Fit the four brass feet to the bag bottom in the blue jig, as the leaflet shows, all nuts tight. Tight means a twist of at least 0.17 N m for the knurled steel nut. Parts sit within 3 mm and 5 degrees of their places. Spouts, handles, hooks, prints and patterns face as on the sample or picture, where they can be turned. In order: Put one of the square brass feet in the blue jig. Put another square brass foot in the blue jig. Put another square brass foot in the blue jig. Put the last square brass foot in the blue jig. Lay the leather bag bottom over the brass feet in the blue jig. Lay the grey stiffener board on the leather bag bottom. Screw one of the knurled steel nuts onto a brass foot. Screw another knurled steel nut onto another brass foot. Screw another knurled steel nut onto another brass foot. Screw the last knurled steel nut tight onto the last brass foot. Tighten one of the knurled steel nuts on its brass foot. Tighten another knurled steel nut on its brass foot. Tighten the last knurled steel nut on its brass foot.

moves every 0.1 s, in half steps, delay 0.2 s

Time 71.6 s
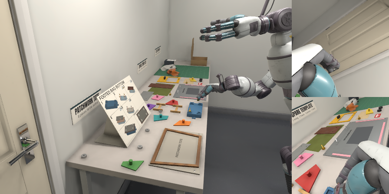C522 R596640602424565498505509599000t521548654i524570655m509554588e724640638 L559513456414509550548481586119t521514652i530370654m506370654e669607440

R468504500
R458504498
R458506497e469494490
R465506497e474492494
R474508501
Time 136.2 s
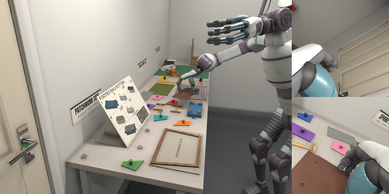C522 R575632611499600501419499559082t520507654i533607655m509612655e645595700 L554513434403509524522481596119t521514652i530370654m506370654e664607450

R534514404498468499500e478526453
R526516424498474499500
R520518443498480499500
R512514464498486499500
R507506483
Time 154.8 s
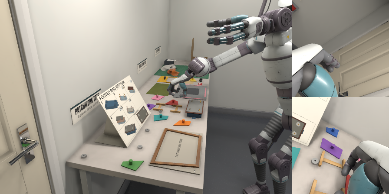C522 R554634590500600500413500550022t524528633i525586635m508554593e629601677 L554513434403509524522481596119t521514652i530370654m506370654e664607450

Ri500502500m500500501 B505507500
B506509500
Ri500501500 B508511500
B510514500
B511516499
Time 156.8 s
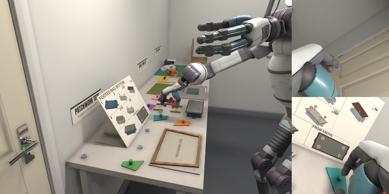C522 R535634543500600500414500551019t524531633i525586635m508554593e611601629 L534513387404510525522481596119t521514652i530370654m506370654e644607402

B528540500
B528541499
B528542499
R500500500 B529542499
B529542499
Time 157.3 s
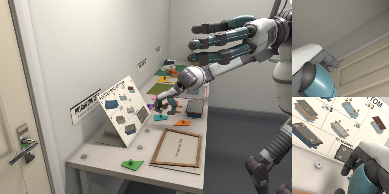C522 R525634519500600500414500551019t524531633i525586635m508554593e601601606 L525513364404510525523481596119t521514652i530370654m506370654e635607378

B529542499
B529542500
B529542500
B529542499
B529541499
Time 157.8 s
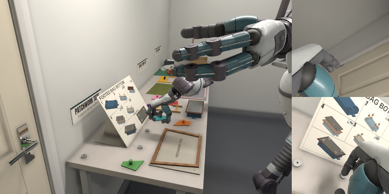C522 R515634495500600500414500551019t524531633i525586635m508554593e592601582 L515513340404510525523481595119t521514652i530370654m506370654e625607354

B528541499
B527540500
B527539499
B527538499
B526538499
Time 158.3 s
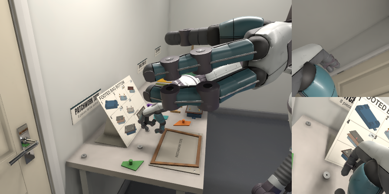C522 R506634471500600500414500551019t524531633i525586635m508554593e582601558 L504513316404510525523481595119t521514652i530370654m506370654e615607330

B525537500
B524535500
B523534500
B522532499
B521531499
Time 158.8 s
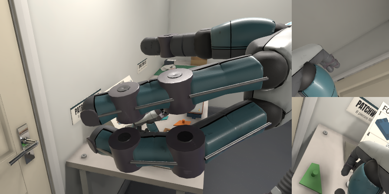C522 R497634450500600500414500551019t524531633i525586635m508554593e574601536 L495513294404510525523481595119t521514652i530370654m506370654e605607308

B520529499
B519527500
B517525500
B516524500
B515522499
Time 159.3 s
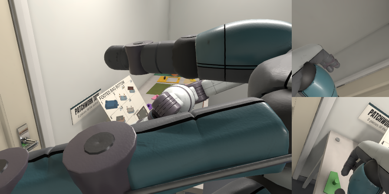C522 R490634432500600500414500551019t524531633i525586635m508554593e567601519 L488513277404510526524481595119t521514652i530370654m506370654e598607290

B514519500
B512517500
B510515500
B509513499
B507511500
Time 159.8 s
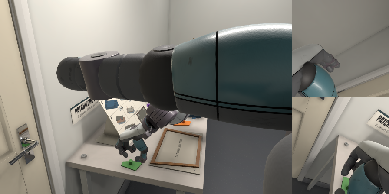C522 R484634420500600500414500551019t524531633i525586635m508554593e561601506 L483513264404510526524481595119t521514652i530370654m506370654e593607278

B506509500
B504506500
B503504500
hold
hold
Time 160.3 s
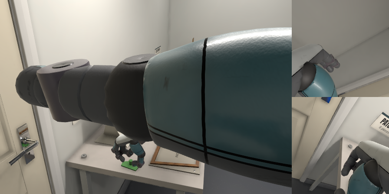C522 R482634414500600500414500552019t524531633i525586635m508554593e559601500 L480513258404509526524481595119t521514652i530370654m506370654e590607272

hold
R487502512500504500500
R469504524500508500500
R447506542500514500500
R430508556500520500500
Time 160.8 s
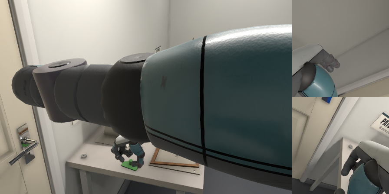C522 R481634415500600500415500552019t524531633i525586635m508554593e559601500 L480513258404509526524481595119t521514652i530370654m506370654e590607272

R418508567500526500500e485486494
R412510571499528502500
R409514574501528503500
R411518574502528501500
R411522573501530503500
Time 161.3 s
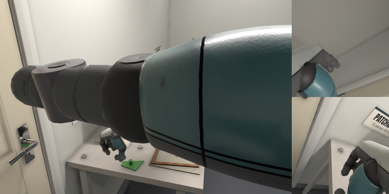C522 R463636429501600500426501567019t524531633i525586635m508554593e556599498 L480513258404509526524481595119t521514652i530370654m506370654e590607272

R412528571501530503500e470488467
R413530569501528503500e468484462
R416530566501526503500e466484455
R428534558501522503500e470488456
R443536546501516503500
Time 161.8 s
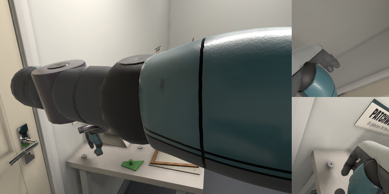C522 R439642448501600500446501584019t524531633i525586635m508554593e549596490 L480513258404510526524481595119t521514652i530370654m506370654e590607272

R459534533503510503500
R470526522503508503500
R485518511501504503500
hold
R500500500
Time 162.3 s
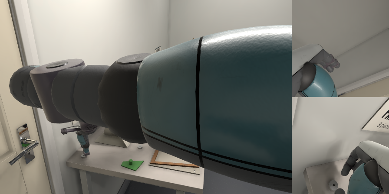C522 R425650459501600500459500591019t524531633i525586635m508554593e543593480 L480513258404509526524481595119t521514652i530370654m506370654e590607272

hold
R500504500
R498516499
R499528497
R501532498
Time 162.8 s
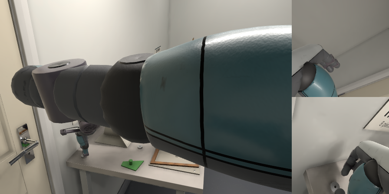C522 R425651459500600500459499591019t524531633i525586635m508554593e543594480 L480513258404509526524481595119t521514652i530370654m506370654e590607272

R500528500
R500524500
R500520500
R500512500
hold
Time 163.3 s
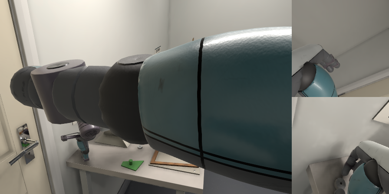C522 R424658459500600501459500591019t524531633i525586635m508554593e543596477 L480513258404509526524481595119t521514652i530370654m506370654e590607272

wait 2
Rt500504500i500497500
Rt500505500i500495500
hold
Ri501496501
Rt500501500i501496501
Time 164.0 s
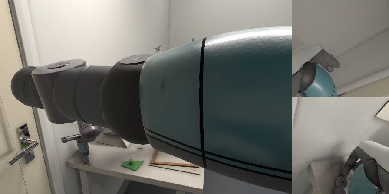C522 R424660459500600501459499591014t524534633i526583635m508554593e543596477 L480513258404509526524481595119t521514652i530370654m506370654e590607272

Rt500501500i501495500
Rt500498500i500499500
Rt500501499i500499499m500500498
Ri500498499m500499496
Rt500504499i500497499
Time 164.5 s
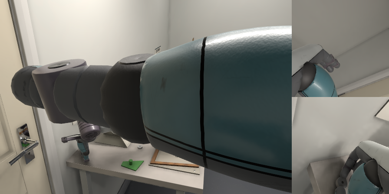C522 R424659459500600501459499591011t524535634i527578635m508554593e543596477 L480513258404509526524481595119t521514652i530370654m506370654e590607272

Rm500500496
Rm501500496
Ri500497499m501500496
Rm500500496
Rt500503499m500500496
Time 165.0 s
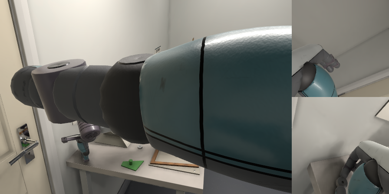C522 R424660459500600501459499591009t524536633i526578635m509554586e543596477 L480513258404509526524481595119t521514652i530370654m506370654e590607272

hold
R500496500m500501498
R500484500
R506472500500498500500
R514464501500494500500
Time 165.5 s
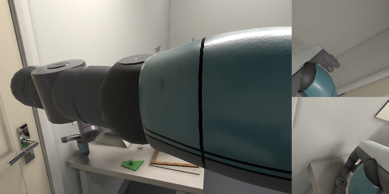C522 R424659459500600501459499591009t524537633i526577635m509555581e543596477 L480513258404509526524481595119t521514652i530370654m506370654e590607272

R534454501500486500500e522494558
R554438500500478500500e539492586
R580438504500466500500e559494611
R606456503498452499500e582494631
R621472503499442497500e596484639
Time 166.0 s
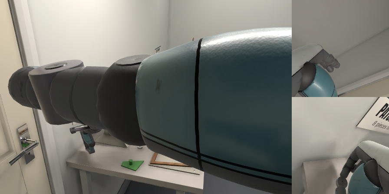C522 R433647459499600501448498585009t524537633i526578635m509555581e548595489 L480513258404509526524481595119t521514652i530370654m506370654e590607272

R628480503499438497500e600470634
R629488501499438497500e600456628
R629494501497438497500e599442619
R622500501497440497500e594430606
R613500502497444497500e585422589
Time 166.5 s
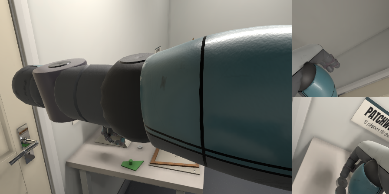C522 R465641460498600502412498548009t524537633i526577635m509555581e572589523 L480513258404509526524481595119t521514652i530370654m506370654e590607272

R596502501497456497500e570428568
R573500501497470497500e550442548
R545502500499482497500
R520504499
hold
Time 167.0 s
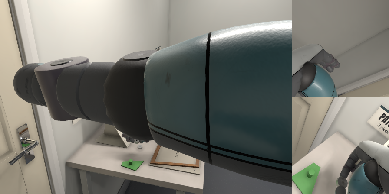C522 R490641460499600501401499511009t524537633i526577635m509555581e591573543 L480513258404509526524481595119t521514652i530370654m506370654e590607272

hold
R500500500498500499500
hold
hold
B499501497
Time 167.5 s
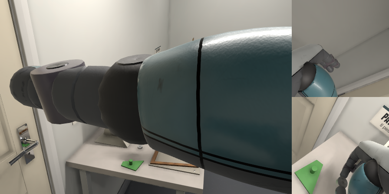C522 R491641460500600500400500509009t524537633i526577635m509555581e593571545 L480513258404509526524481595119t521514652i530370654m506370654e590607272

B494502486
B488504471
B482506456
B477507443
B472509433
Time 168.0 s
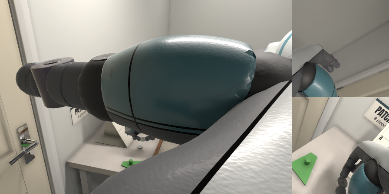C522 R498642469501600500401500515009t524537633i526577635m509555581e601571547 L475514268406510531529481594119t521514652i530370654m506370654e588607274

B470510427
B469511425
B470510427
B472510431
B475509439
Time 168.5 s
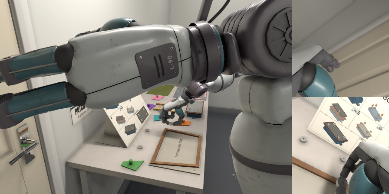C522 R538641506500600500408500539009t524537633i526577635m509555581e655570556 L467513317416510554551481584119t521514652i530370654m506370654e577607294

B479507449
B485504463
B491502478
hold
hold
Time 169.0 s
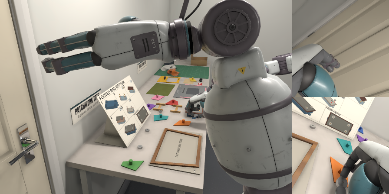C522 R574641526500600500417500555009t524537633i526577635m509555581e702570553 L469513353427509568566481573119t521514652i530370654m506370654e571607312

hold
hold
hold
hold
hold
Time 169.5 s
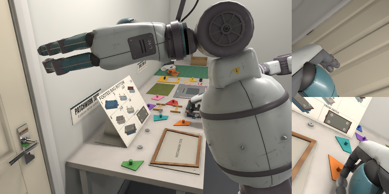C522 R574641526500600500417500556009t524537633i526577635m509555581e704570552 L468513354428510569566481572119t521514652i530370654m506370654e571607314

hold
R497498512500478500500
R498494523500454500500
R501492530500440500500
R501492530498438499500
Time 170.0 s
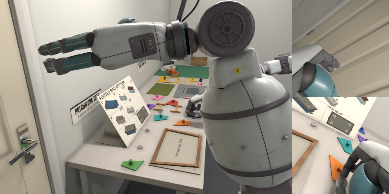C522 R574641528501600500412500547009t524537633i526577635m509555581e705569552 L468513354428510569566481572119t521514652i530370654m506370654e571607314

R497492529497440501500
R496492526497442501500e502472505
R497494525497442501500e494482504
R496492526499444502500
R497494525499444502500
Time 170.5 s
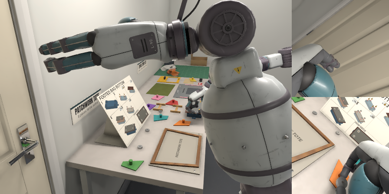C522 R574640534502600500400502495009t524537633i526577635m509555581e709560554 L468513354428510569566481572119t521514652i530370654m506370654e571607314

R497494525497442501500
R497494525498440499500
R497494525498438499500
R497494525501438498500
R497494525501436498500
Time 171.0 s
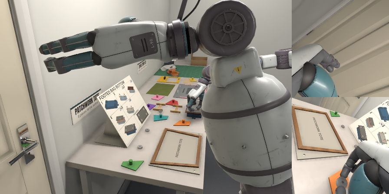C522 R574639541501600500416500445009t524537633i526577635m509555581e705562554 L468513355428509569566481572119t521514652i530370654m506370654e571607314

R499496525499436497500
R498496527499436497500e423528489
R496498526501438498500
R497498525501438498500
R497498525501436496500e416508484
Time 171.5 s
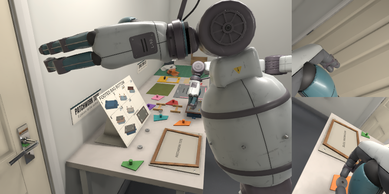C522 R573637548500600499459499409009t524537633i526577635m509555581e689572552 L468513355428510569566481572119t521514652i530370654m506370654e571607314

R497498525503436497500e415498486
R496496526503436497500e420494484
R499500525503438497500
R499498525503438497500
R499498525503436497500e433482484
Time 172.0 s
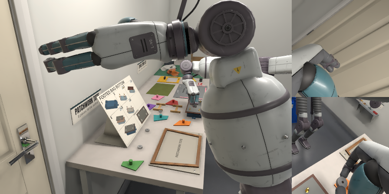C522 R572636555500600499515499401009t524537633i526577635m509555581e670573548 L468513354428510569566481572119t521514652i530370654m506370654e571607314

R496498526503436497500e438462488
R495500528503436497500e443448491
R497506529503438497500e450454491
R498512532503442497500e457464489
R500514528504454500500e470476495
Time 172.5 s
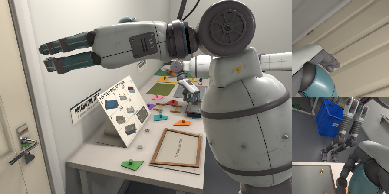C522 R571637561500600499566499425009t524537633i526577635m509555581e654567545 L468513354428509569566481572119t521514652i530370654m506370654e571607314

R498506516504476500500e484484496
Re494492500
R502500501
hold
R500506500
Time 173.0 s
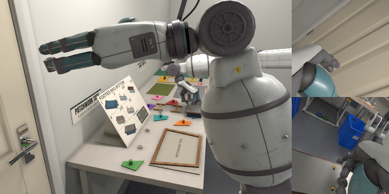C522 R571639566501600500583500445009t524537633i526577635m509555581e647561543 L468513355428509569566481572119t521514652i530370654m506370654e571607314

R502520501
R502530501
R502528501
R502520501
R502514501
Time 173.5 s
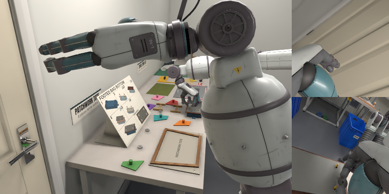C522 R572643566501600501583500444009t524537633i526577635m509555581e647563543 L468513354428510569566481572119t521514652i530370654m506370654e571607314

R500512500
R500512500
R500512500
R500512500
R500510500
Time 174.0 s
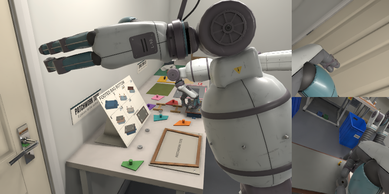C522 R572647566501600501583500444009t524537633i526577635m509555581e646565542 L468513354428509569566481572119t521514652i530370654m506370654e571607314

hold
hold
R498502499500522500500
R498502499500548500500t501505498i501495499
R499502502500578500500t501507497i501494498m500501499e522508509
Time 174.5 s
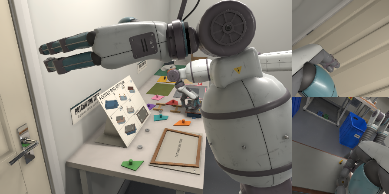C522 R572648566501600501582500443009t524537633i526577635m509555581e646566542 L468513354428509569566481572119t521514652i530370654m506370654e571607314

R499502504499600502500i501494498m500501498
R498502506499614502500t501507498i501494498
R500502504499616502500e601502538
R500502506499616504500
R500500504499616504500
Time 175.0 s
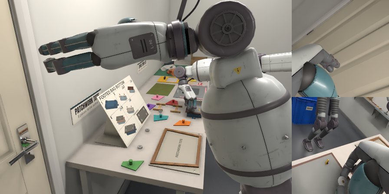C522 R571649566502600502516501401008t524538632i527577635m509556579e655568545 L468513354428509569566481572119t521514652i530370654m506370654e572607314

R502502505499614504500e633474533
R502502505499610504500
R503500503500596506500
R503500503500580506500e581458513
R503502503500572504500
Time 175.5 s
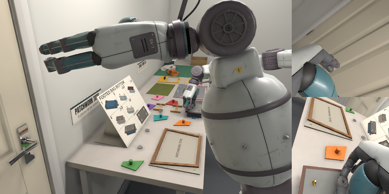C522 R572649567504600500425503434008t524538633i527577635m509556579e685563554 L469513354428509569567481572119t521514652i530370654m506370654e571607314

R501502503501566503500
R502502501501558503500
R502502501501552503500
R504502501501550503500
R503502499501548503500
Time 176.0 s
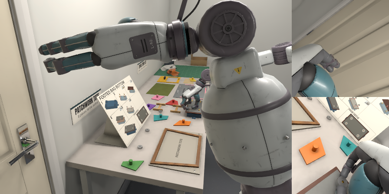C522 R572649567502600500401502488008t525538633i527577635m509556579e700555556 L468513354428509569566481572119t521514652i530370654m506370654e572607314

R503502499500550500500e508490501
R500502500500550500500
R502502501500550500500
R502502501500550500500
R502502501502556501500
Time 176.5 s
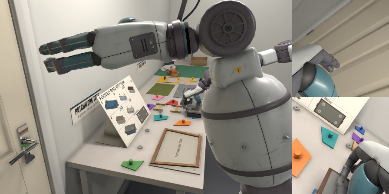C522 R572649567501600500405501532008t525538633i527577635m509556579e703552556 L468513354428509569566481572119t521514652i530370654m506370654e571607314

R502502501502568501500e477512499
R501502498502578501500
R501502498501590498500
R501504498501604498500
R501502498501614498500e404544488
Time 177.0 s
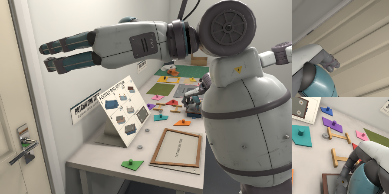C522 R573649567500600500439500579008t525538633i527577635m509556579e700555556 L468513354428509569566481572119t521514652i530370654m506370654e571607314

R501502496501616498500
R500502496501616496500
R500502496500616496500e388546469
R498502495500616496500
R497502497500616496500
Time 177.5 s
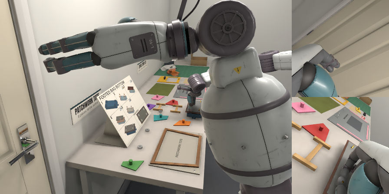C522 R573649566498600501535500594008t524538633i527577635m509556579e678566552 L468513354428509569566481572119t521514652i530370654m506370654e571607314

R500504496498586495500
R500502496498542495500
Re484498496
hold
hold
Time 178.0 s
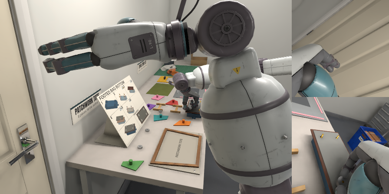C522 R573648566501600501587499549008t524538633i527577635m509556579e659575545 L468513354428510569566481572119t521514652i530370654m506370654e571607314

R500502500500500500500
Rt501506498
Rt500503499i500497499
Rt500499500i500500501
R501502503500494500500i500501500
